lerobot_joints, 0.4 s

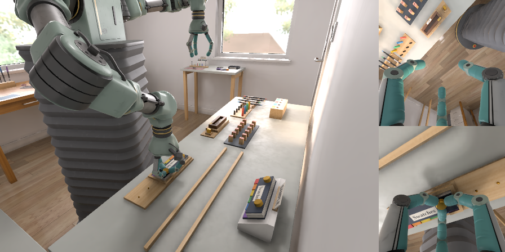R joints 58 48 -107 114 -151 75 46, 331 -237 26, -1 0 -100, -98 -19 1, 14, tips 0 -16 131, 13 6 132, -13 8 132. L joints 105 59 -101 123 -116 106 -99, 405 282 354, 0 0 -100, -62 -78 0, 75, tips 0 46 146, 39 -23 146, -39 -23 146. Torso joints 486. Base. Camera 485 -775 460, -12 90 -43, 99 12 -3
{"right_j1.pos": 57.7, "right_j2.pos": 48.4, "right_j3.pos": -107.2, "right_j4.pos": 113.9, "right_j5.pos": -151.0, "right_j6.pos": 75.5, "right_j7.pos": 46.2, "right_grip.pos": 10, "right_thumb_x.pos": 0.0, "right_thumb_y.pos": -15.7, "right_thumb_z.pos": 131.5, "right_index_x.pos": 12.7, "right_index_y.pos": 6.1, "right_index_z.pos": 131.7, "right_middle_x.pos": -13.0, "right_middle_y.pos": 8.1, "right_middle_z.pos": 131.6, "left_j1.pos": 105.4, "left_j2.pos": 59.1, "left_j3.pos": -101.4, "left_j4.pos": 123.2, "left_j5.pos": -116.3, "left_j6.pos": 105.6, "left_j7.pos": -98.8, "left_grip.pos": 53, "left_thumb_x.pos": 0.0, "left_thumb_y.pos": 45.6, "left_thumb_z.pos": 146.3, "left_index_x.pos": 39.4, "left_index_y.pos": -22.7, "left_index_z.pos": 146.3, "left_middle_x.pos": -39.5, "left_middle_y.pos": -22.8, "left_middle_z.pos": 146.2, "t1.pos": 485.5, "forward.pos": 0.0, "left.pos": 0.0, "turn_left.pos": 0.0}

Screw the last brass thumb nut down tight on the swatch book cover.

{"right_j1.pos": 52.7, "right_j2.pos": 49.2, "right_j3.pos": -100.5, "right_j4.pos": 114.1, "right_j5.pos": -153.4, "right_j6.pos": 79.6, "right_j7.pos": 70.4, "right_grip.pos": 0, "right_thumb_x.pos": 0.0, "right_thumb_y.pos": -7.3, "right_thumb_z.pos": 126.2, "right_index_x.pos": 0.7, "right_index_y.pos": 1.1, "right_index_z.pos": 123.5, "right_middle_x.pos": -2.3, "right_middle_y.pos": 0.3, "right_middle_z.pos": 123.5, "left_j1.pos": 105.4, "left_j2.pos": 59.1, "left_j3.pos": -101.4, "left_j4.pos": 123.2, "left_j5.pos": -116.3, "left_j6.pos": 105.6, "left_j7.pos": -98.8, "left_grip.pos": 53, "left_thumb_x.pos": 0.0, "left_thumb_y.pos": 46.0, "left_thumb_z.pos": 146.3, "left_index_x.pos": 40.0, "left_index_y.pos": -22.9, "left_index_z.pos": 146.3, "left_middle_x.pos": -40.1, "left_middle_y.pos": -22.9, "left_middle_z.pos": 146.3, "t1.pos": 485.6, "forward.pos": 0.0, "left.pos": 0.1, "turn_left.pos": 0.0}
